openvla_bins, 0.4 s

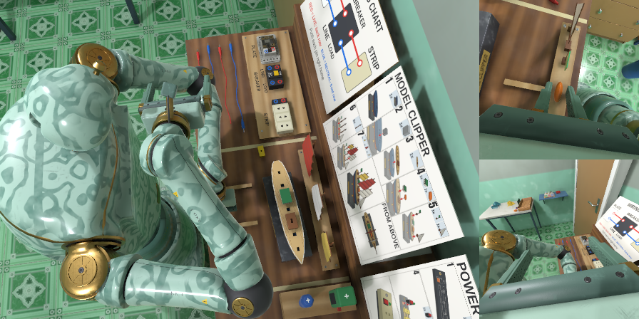R -126 -153 853, -1 -71 71, 99 -12 -11, 110. L -56 194 1197, 10 78 62, -99 14 -1, 28. Base. Camera 1225, -3 -37 -93

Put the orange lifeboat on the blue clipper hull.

128 128 128 128 128 128 255 128 130 132 128 128 128 64 128 128 128
